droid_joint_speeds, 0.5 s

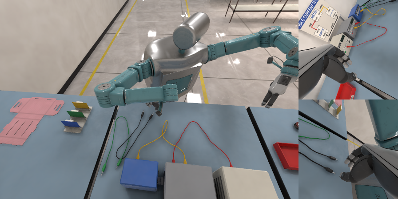R joints 125 53 -93 125 138 -115 -133, 330 -253 942, -7 11 -99, -86 -51 0, 28, tips 15 25 124, 21 69 125, 4 68 125. L joints -29 126 64 95 125 -63 -28, 561 240 1042, 11 6 -99, -48 88 0, 28, tips 15 -25 124, 21 -68 126, 4 -69 125. Torso joints 155. Base. Camera 762 -401 1556, -61 18 -77, 33 94 -4

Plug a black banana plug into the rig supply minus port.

[0.08, 0.04, -0.26, 0.16, -0.22, 0.09, -0.31, 0.71, 0.000, 0.000, 0.000, 0.000, 0.000, 0.000, 0.000, 0.000, 0.000, 0.01, 0.00, 0.01, 0.00, 0.00, -0.01, 0.00, 0.70, 0.000, 0.000, 0.000, 0.000, 0.000, 0.000, 0.000, 0.000, 0.000, -0.005, 0.000, 0.000, 0.000]
